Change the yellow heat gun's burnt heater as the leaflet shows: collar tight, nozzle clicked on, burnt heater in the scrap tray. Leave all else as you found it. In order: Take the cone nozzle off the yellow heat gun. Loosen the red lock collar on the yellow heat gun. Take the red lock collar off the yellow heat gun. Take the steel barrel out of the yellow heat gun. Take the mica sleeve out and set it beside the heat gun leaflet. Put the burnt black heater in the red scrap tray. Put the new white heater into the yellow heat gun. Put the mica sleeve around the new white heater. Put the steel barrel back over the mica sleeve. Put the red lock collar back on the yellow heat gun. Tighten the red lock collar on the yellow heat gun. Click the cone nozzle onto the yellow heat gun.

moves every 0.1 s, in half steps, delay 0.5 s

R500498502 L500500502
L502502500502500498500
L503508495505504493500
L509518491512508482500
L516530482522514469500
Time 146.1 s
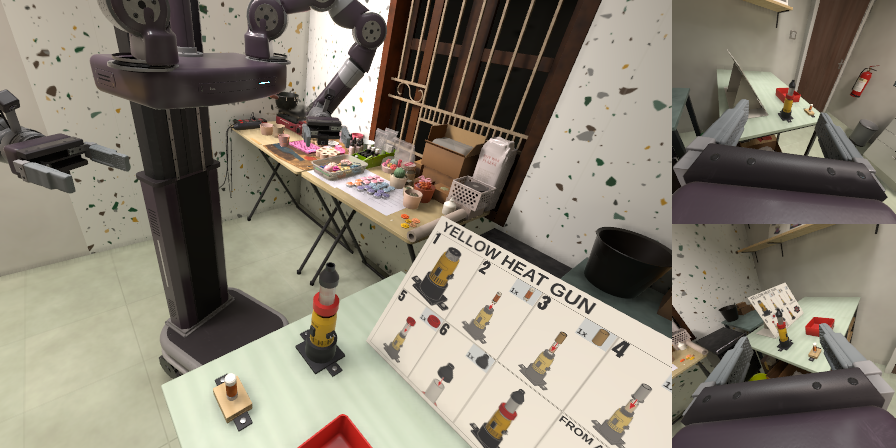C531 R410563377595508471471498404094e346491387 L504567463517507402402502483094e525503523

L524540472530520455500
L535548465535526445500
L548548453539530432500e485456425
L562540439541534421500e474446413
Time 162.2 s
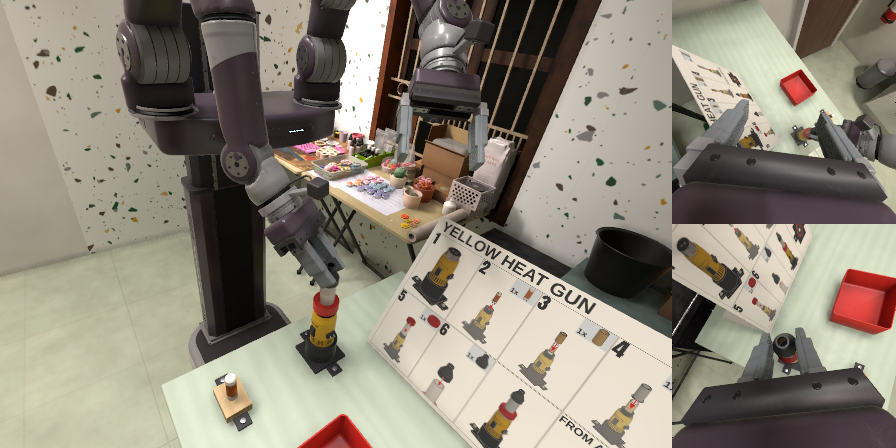C531 R509591356564573475464500407032e455483387 L541536359497570428400500505094e514455447

R498476502
R498450502
R492422499
R480420501
R467440499
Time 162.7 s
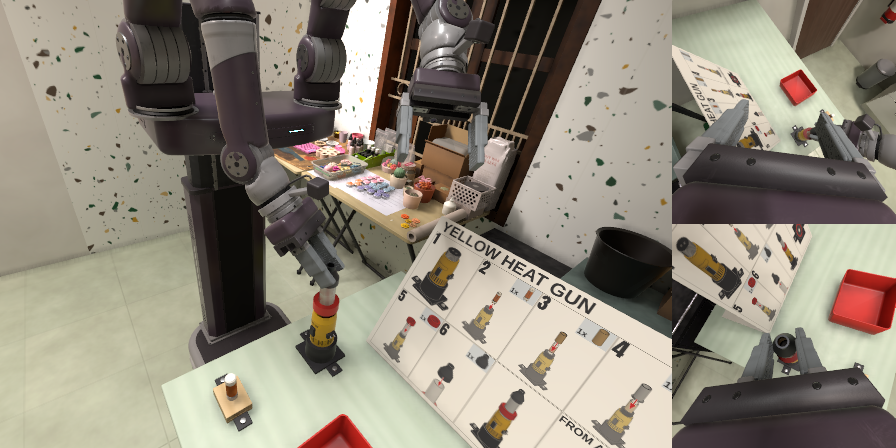C531 R509591356564573475464500407032e455483387 L541536359497570428400500505094e514455447

R459472494
R454512492
R454544492
R457574496
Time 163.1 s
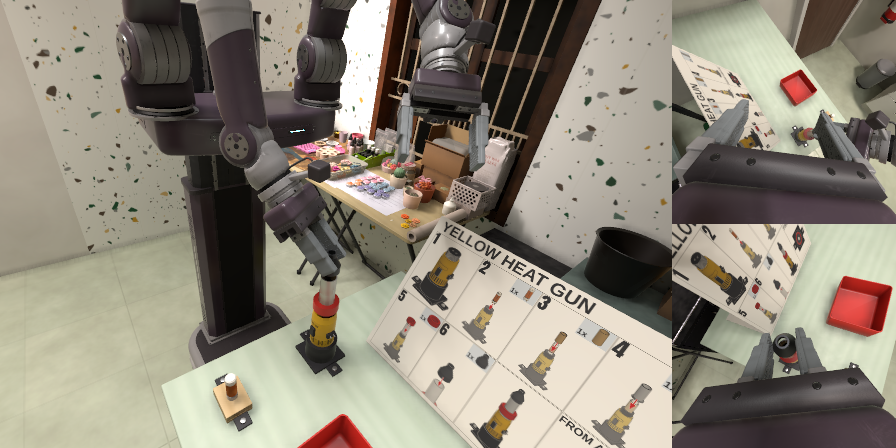C531 R508580356564572475463500407032e450472391 L541536359497570428400500505094e514455448

R463592497
R471602498
R478606499
R482608501
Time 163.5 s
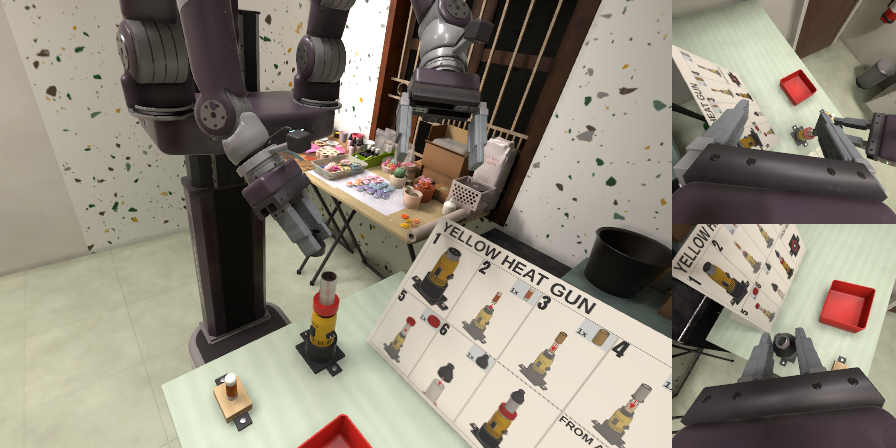C531 R501575355564573475464500407032e446470390 L541536359497570428400500505094e514455447

R486608502
R490606503e515604466
R492602501e512602474 Le500502500
R494586501
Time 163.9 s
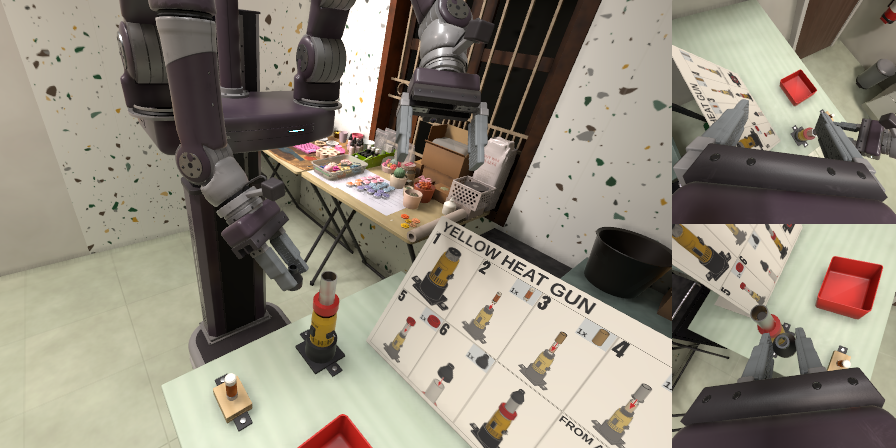C531 R493594354564573476464501407032e447485381 L541536359497570428400500504094e514455447

R496564503
R498534502
R498510502
hold
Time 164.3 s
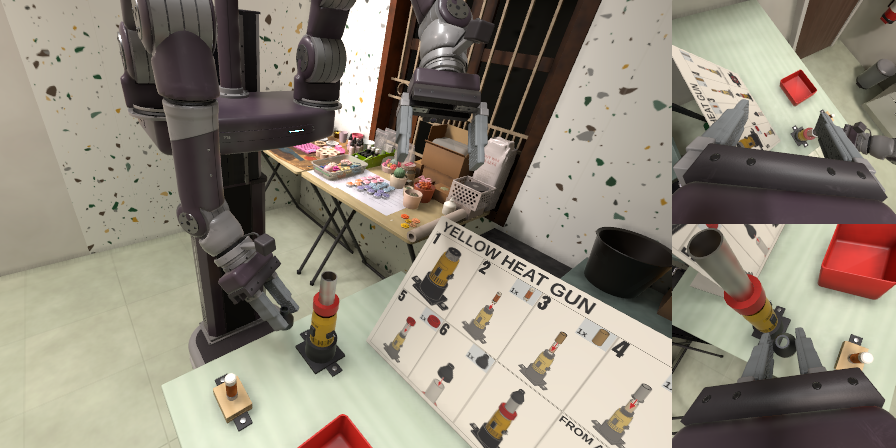C531 R491621353564573476464501407032e450512372 L541537359497570428400500504094e514455448

hold
hold
hold
R500498500
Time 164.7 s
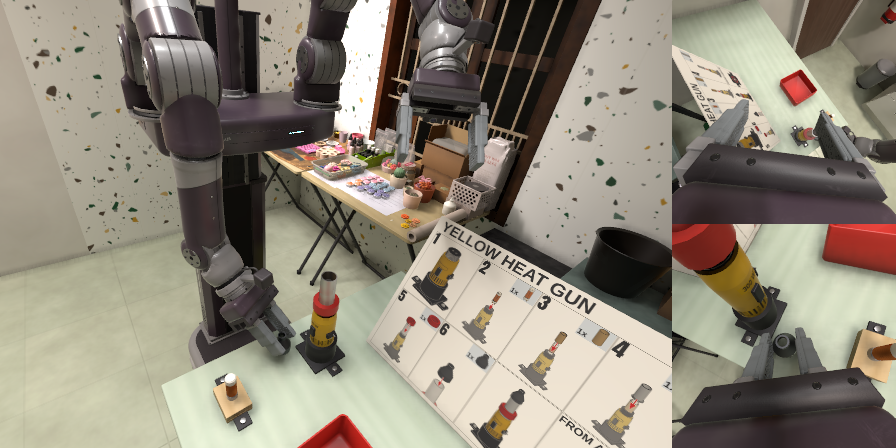C531 R490632353564572475464500407032e451521371 L541536359497570428400500504094e514455448

hold
hold
R500498502
hold
hold
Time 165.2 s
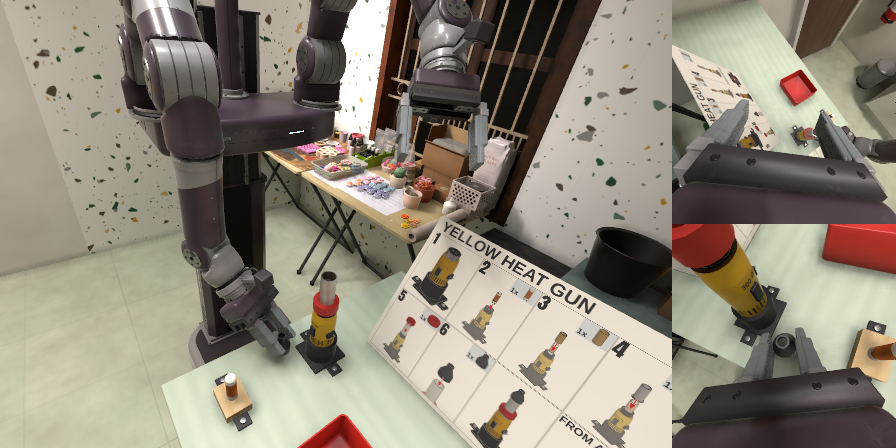C531 R490632353564573475463500407032e451521371 L541536359497570428400500505094e514455448

R500508502
R498516502
R498520500
R498516500
R498510502
R500504502500500500524
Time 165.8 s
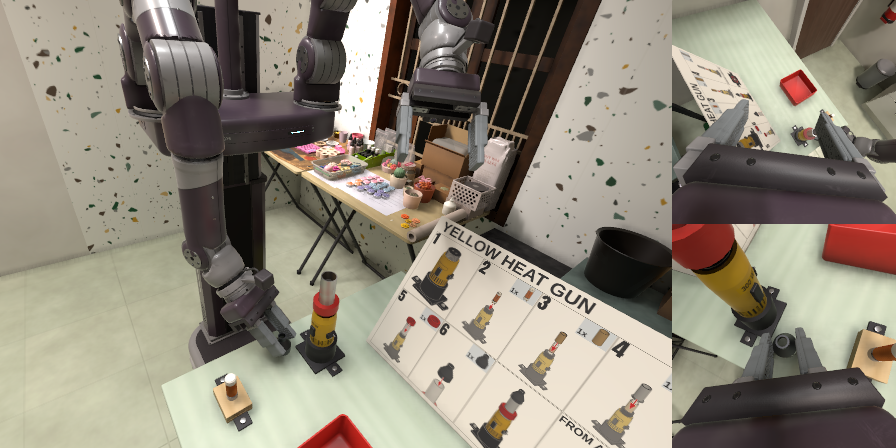C531 R490632353564573475463500407032e451521371 L541536359497570428400500505094e514455448

R500502502
hold
hold
hold
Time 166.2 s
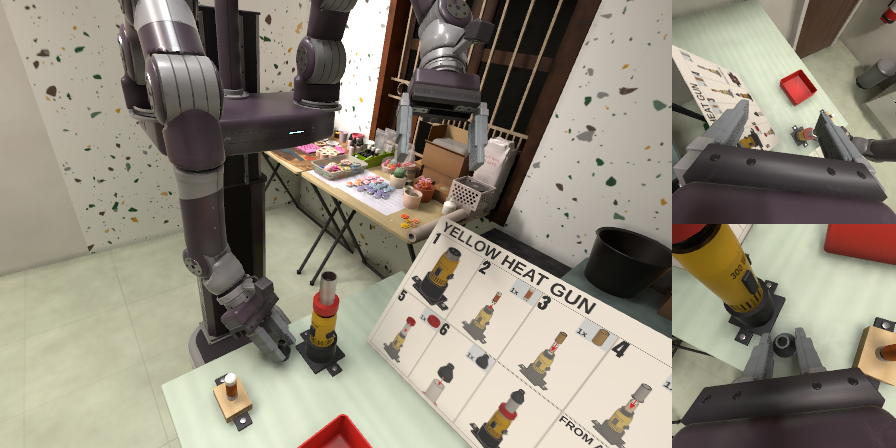C531 R490637353564573475463500407032e451525371 L541536359497570428400500505094e514455448

hold
R498472502 L474520502512508496495
R496446503500500500497 L449544499523516493490
R486438500 L437558495529518490500
R472442500 L437560495529520490495
